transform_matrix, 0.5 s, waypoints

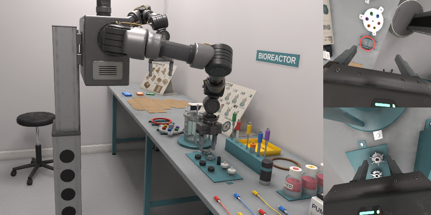R 507 -178 40, -1 0 -100, 100 4 -1, 53. L 399 254 324, 0 0 -100, -99 -10 0, 110. Base. Camera -116 -1385 552, 30 92 -24, 95 -30 5
right matrix: -0.036 0.999 -0.005 0.507 0.999 0.036 -0.002 -0.178 -0.002 -0.005 -1.000 0.040; gripper: 0.053
left matrix: 0.105 -0.994 0.001 0.399 -0.994 -0.105 -0.002 0.254 0.002 -0.001 -1.000 0.324; gripper: 0.110
base: 0.000 0.000 0.000

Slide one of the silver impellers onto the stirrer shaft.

right matrix: -0.038 0.999 -0.004 0.507 0.999 0.038 -0.002 -0.178 -0.002 -0.004 -1.000 0.022
left matrix: 0.108 -0.994 -0.004 0.399 -0.994 -0.108 -0.012 0.254 0.012 0.005 -1.000 0.324
